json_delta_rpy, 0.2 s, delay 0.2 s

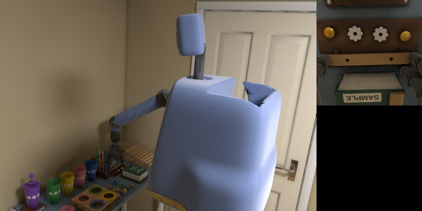R 869 -507 26, 0 1 -100, 7 100 1, 139, tips 0 -84 177, 15 82 178, -15 73 180. Base. Camera -346 992 1034, 48 -84 -26, -86 -51 6

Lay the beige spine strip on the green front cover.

{"arm": {"position": {"x": -26.6, "y": 3.7, "z": 25.6}, "rotation": {"roll": -0.2, "pitch": 0.4, "yaw": -16.0}, "grip": 0.90, "thumb": {"thumb_x": 0.0, "thumb_y": -1.5, "thumb_z": -0.6}, "index": {"index_x": 0.0, "index_y": 1.2, "index_z": -0.4}, "middle": {"middle_x": 0.0, "middle_y": 0.9, "middle_z": -0.1}}}
